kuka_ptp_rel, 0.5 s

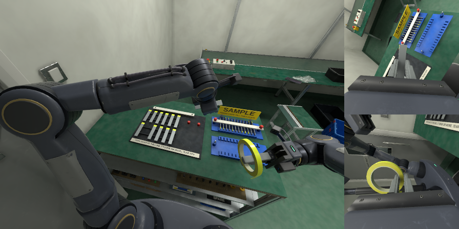R joints 60 10 44 113 40 101 -45, 280 -160 260, -32 93 -16, 20 -10 -97, 12. L joints -13 19 42 92 -50 61 -7, 460 -31 316, 59 -23 -77, -79 -37 -49, 19. Torso joints 498. Base. Camera 51 18 635, 70 17 -70, 24 -97 0

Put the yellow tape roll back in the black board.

R: PTP_REL {A1 -24.99, A2 5.40, A3 -2.17, A4 -3.64, A5 -18.80, A6 -27.98, A7 58.06}
R: GRIP(0.3)
L: PTP_REL {A1 12.89, A2 -6.75, A3 -6.67, A4 12.03, A5 8.59, A6 -10.36, A7 6.83}
L: GRIP(0.0)
